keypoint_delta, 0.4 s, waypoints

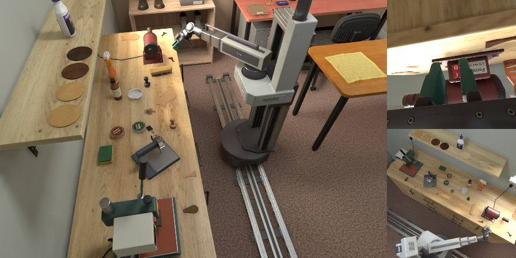R -153 1029 1654, -70 70 -11, 15 0 -99, 24. Base. Camera 1077, -1 76 64, 100 2 0

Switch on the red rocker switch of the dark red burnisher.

R513500502490498556507498442 B500500500
